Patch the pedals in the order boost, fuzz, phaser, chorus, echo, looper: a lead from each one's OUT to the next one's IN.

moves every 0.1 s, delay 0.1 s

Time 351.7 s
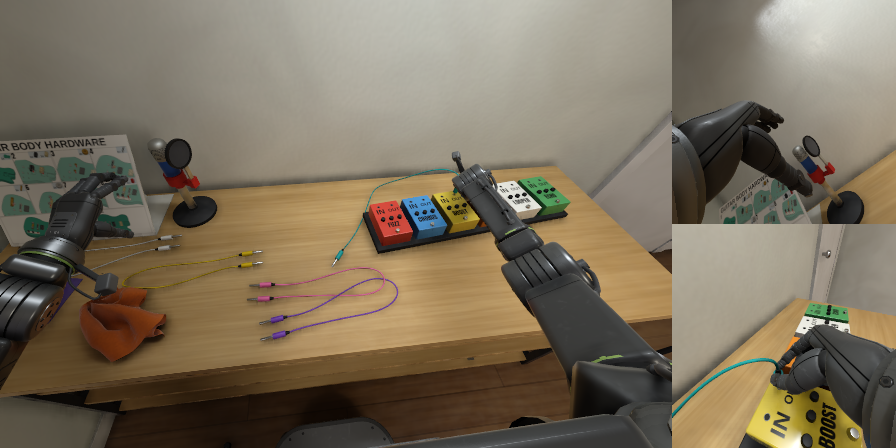C548 R595638406484577562597500526002t513528605i514549606m505536562r492534556l482533550e579594297 L404586331500562579500579438081t513510603i518411604m503411605r489410602l476412586e386602214 E494549

R500500499t500503499i500495498
R500501499t500507497i501492496m500500498r500500498l500500498
R500503499t500506498i501493497m501500497
R500505499t501508498i502491498r500500497l501500498
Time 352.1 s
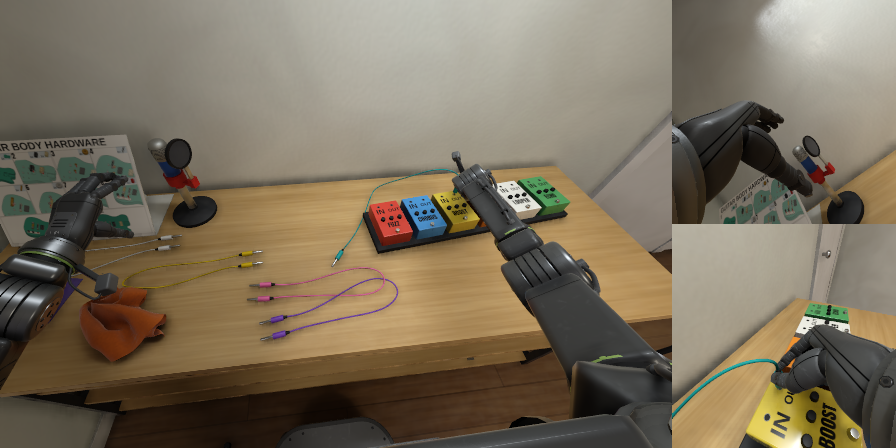C548 R595638406483577562597500526000t513530604i514546605m505537561r492534555l482533549e579594298 L404586331500562579500579438081t513510603i518411604m503411605r489410602l476412586e386602214 E494549

R500507499t501509497i502490497m500500497l501500498
R500509499t501511497i502489496m500500497r500500498
R499511500t500512496i501488495r500500498l500500498
R499513500t500514495i501487494m500500497r500500498l500500498
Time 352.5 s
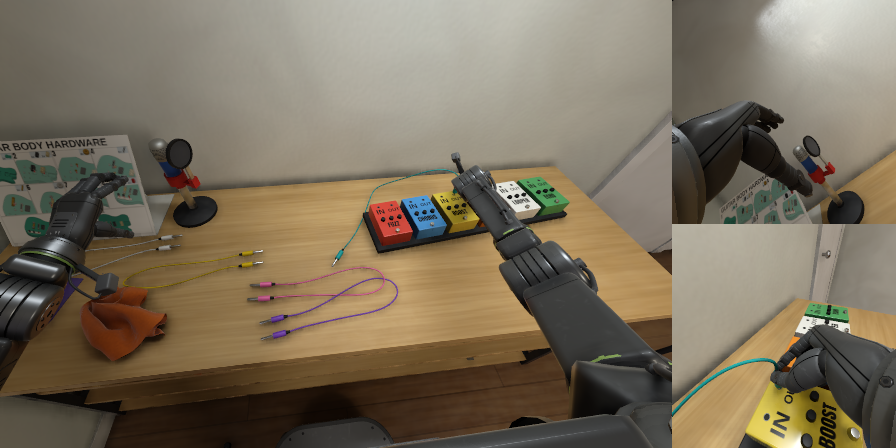C548 R595639407484576563597499526000t514530604i515545606m505537558r492534552l483533547e578594299 L404586332500562579500579438081t513510603i518411604m503411605r489410602l476412586e386603215 E494549

R500514500t500515495i501485494r500500498
R500513500m500500497r500500498l500500498
R500510500r500500498
Rr500500498l500501498
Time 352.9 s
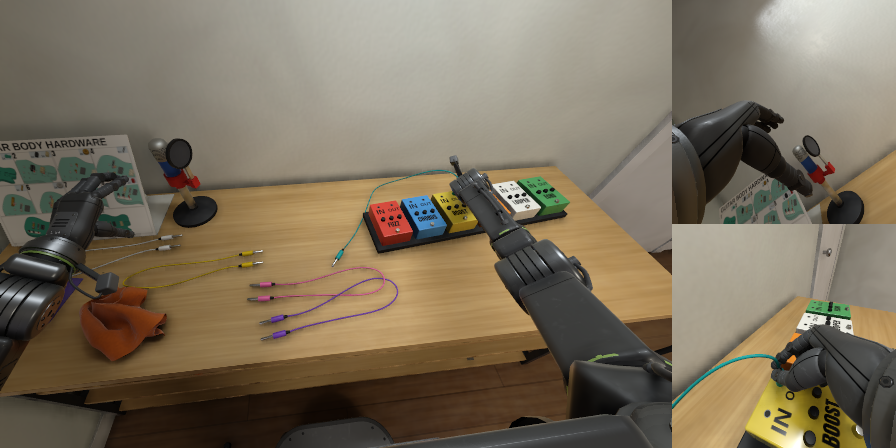C548 R595642407483576563597500526000t515534603i522541605m505537554r492534550l482533544e576594299 L404587332500562579500579438081t513510603i518411604m503411605r489410602l476412586e386603215 E494549

Ri494490495m500501499r500501498
hold
hold
R502505497i499487494m500501499r499501499l500501500
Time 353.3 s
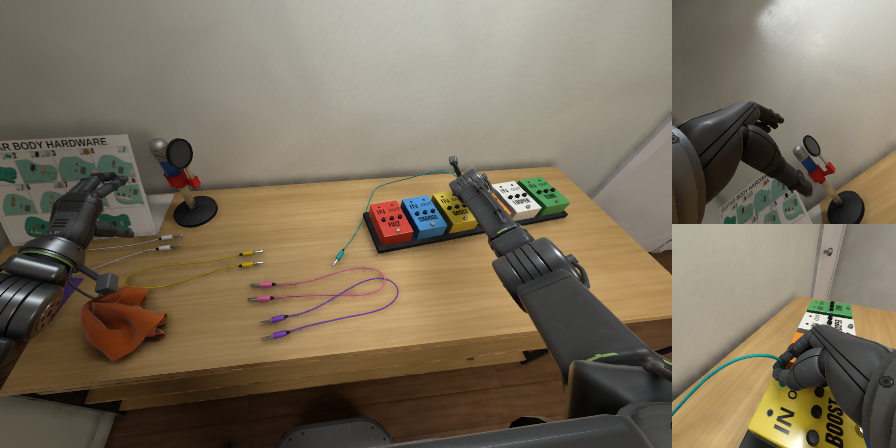C548 R595642407483576563596500526000t513535603i516543605m505537553r492534548l482534543e576593300 L404587332500562579500579438081t513510603i518411604m503411605r489410602l476412586e386602215 E494549

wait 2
Rr500501499
Rt498510496
hold
Li499500500m500506500r500501500
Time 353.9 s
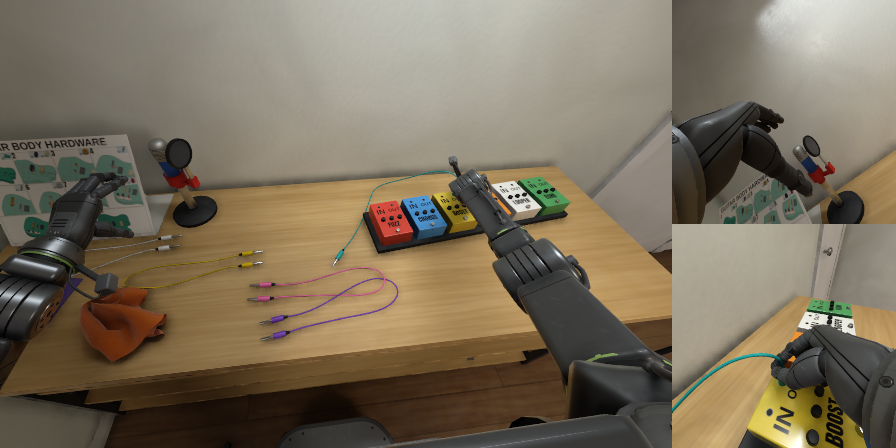C548 R595642407483576563596500526000t516536603i521542605m505538552r492536547l482535543e576594299 L404586332500562579500579438081t513510603i518411604m503411605r489410602l476412586e386602214 E494549

Li498500500m500528495r500517501l501507503
Li496500500m501547477r501544490l503531505
Li496500500m502544463r502554465l506551489
Lm502526466r502539456l505547465
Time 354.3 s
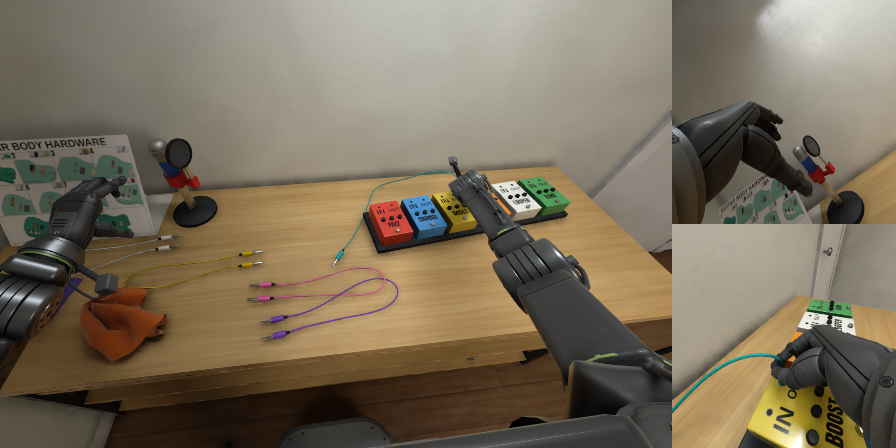C548 R595642407483576563596500526000t516536603i521542605m505538552r492536547l482535543e576594299 L404586332500562579500579438068t513510603i515411604m503448594r490440600l478430591e386602214 E494549

Lr501515464l504525460
Lm500502493l501505474
Lm500501495r500500495l500499491
R503502497 Lm500500496r500500498
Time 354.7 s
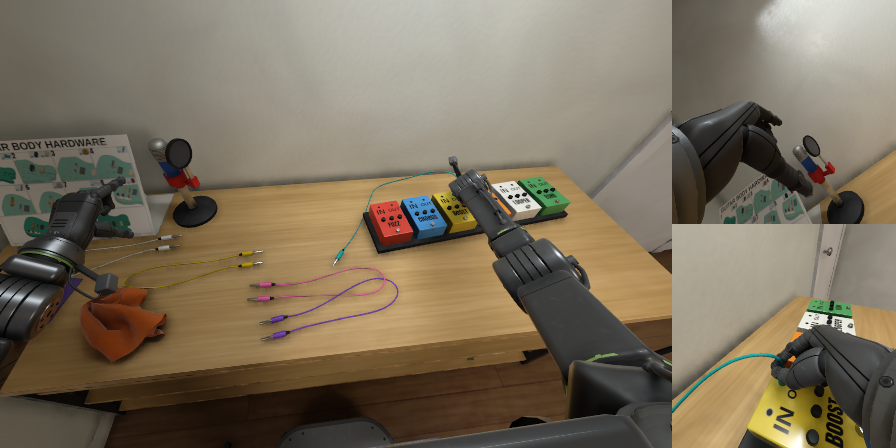C548 R595642407483576563596500526000t516536603i521542605m505538552r492536547l482535543e576594299 L404586331500562579500579438060t513511603i513412604m505463565r491467557l482467552e386602214 E494549

R503493495t497504498i495493497m500499502r500500501l500500501 Ll500500498
R504482491t497493501i494505500m500500505r500499505l501498503
R506467481501498498500t496486501i493514500m500498507r500497506 Ll500500499
R507455470502496495500t498485501i496516499m500500506r500498506l501498505
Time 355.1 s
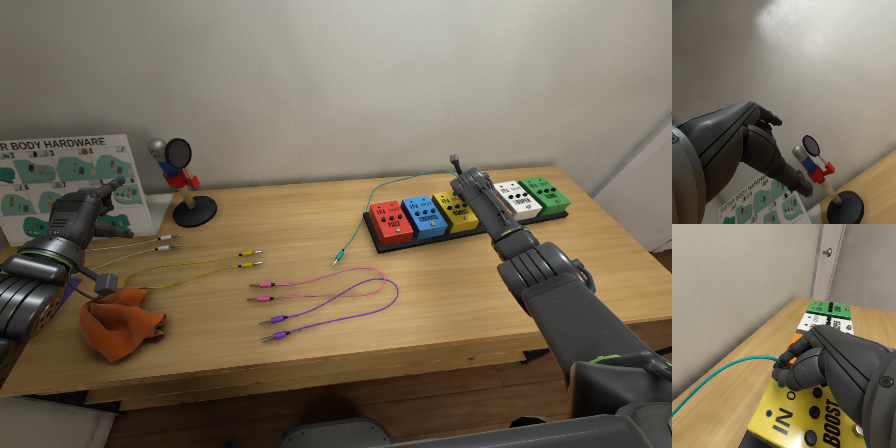C549 R595640405483577562597500526000t514532604i516546606m505538555r492535549l482534545e578594297 L404587331500562578500578438060t513511603i513412604m505463563r491467556l482467550e386602213 E494549

R503454465504491491500t499488501i497513500m500500505
R497460468505487487500t500495500i499506500m500499503r500501503l500500503e543499466
R490468472506484485500m500499502r500500502
R486473473506483484500r500500501l500500501
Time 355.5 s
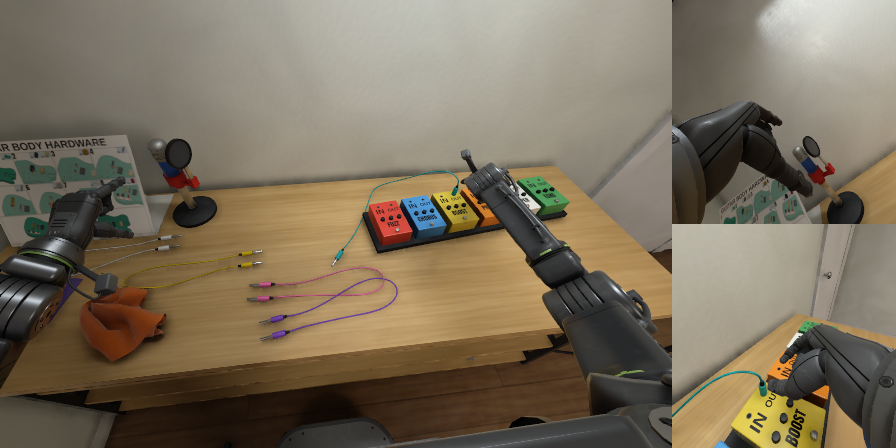C548 R595625396485576564593488535016t513520604i513559605m505537562r492534555l482533549e592597287 L404586332500562579500579438060t513511603i513412604m505463562r491467556l482467550e385602214 E494549

R484475472507483484500l500500501
R484476471507483483500
R483476470507483483500
R484478472506484484500
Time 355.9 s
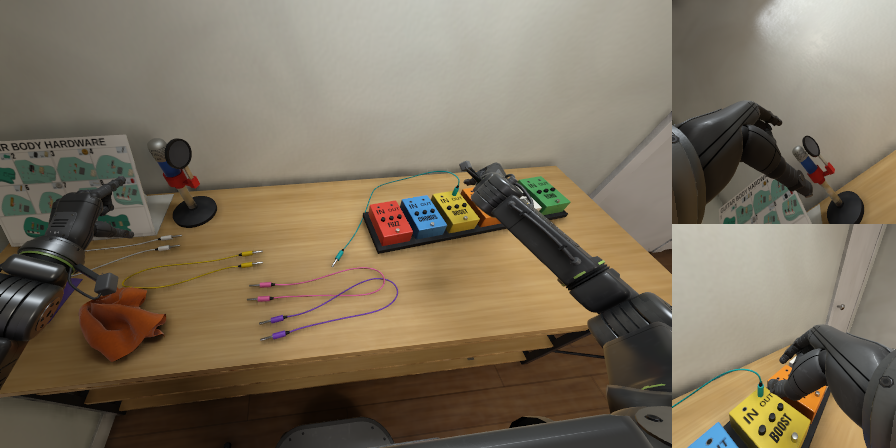C548 R590617387487573567581468550015t513520604i513559605m505536562r492534555l482533550e603595276 L404586332500562579500579438060t513511603i513412604m505463562r491467556l482467550e385602214 E494549

R488485480505488488500
R493492489
R497497495501497498500
hold
